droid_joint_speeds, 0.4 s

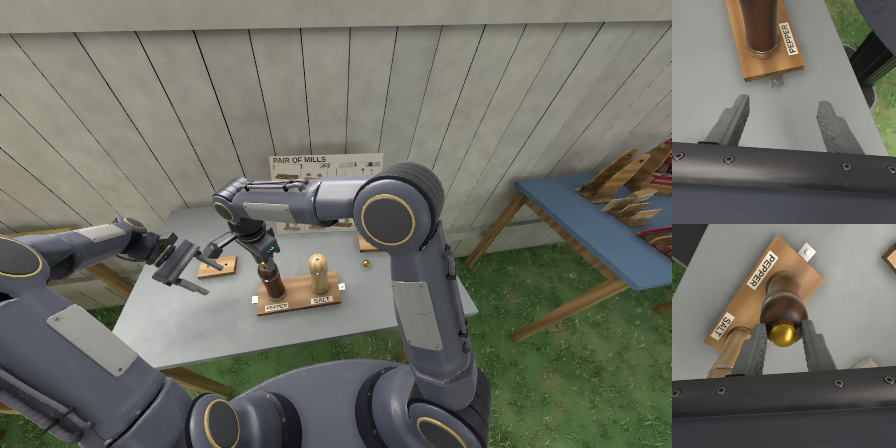R joints -44 47 5 78 -18 71 101, 407 126 187, 0 0 -100, 71 71 0, 34. L joints 24 33 -3 87 16 84 41, 419 287 127, -23 -67 -70, -95 32 0, 67. Torso joints 523. Base. Camera 51 -10 697, 67 -11 -73, -15 -99 0

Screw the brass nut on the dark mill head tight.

[0.26, 0.03, 0.44, 0.01, -0.31, 0.06, -1.87, 0.69, 0.00, 0.00, 0.00, 0.00, 0.00, 0.00, 0.00, 0.39, 0.001, 0.000, 0.000, 0.000]
